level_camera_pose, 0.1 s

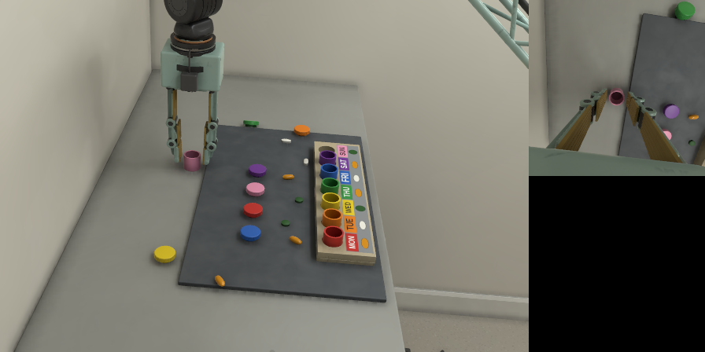R -110 722 1221, 0 100 0, 100 0 -5, 50. Base. Camera 766, 4 54 84, 100 -7 0
R473680555500600500600500495050 B500500500

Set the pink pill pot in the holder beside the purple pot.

R473680555500600500600500495030
